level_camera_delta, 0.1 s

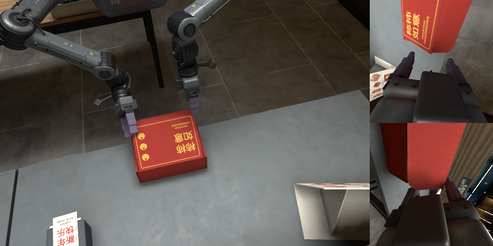R -264 882 682, 22 54 -81, 47 -79 -40, 64. L -36 819 745, 5 97 -25, -20 25 95, 83. Base. Camera 1861, -6 78 63, 100 8 0

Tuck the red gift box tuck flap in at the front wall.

R499500500500500500499 L455508488504500501483 B500500500
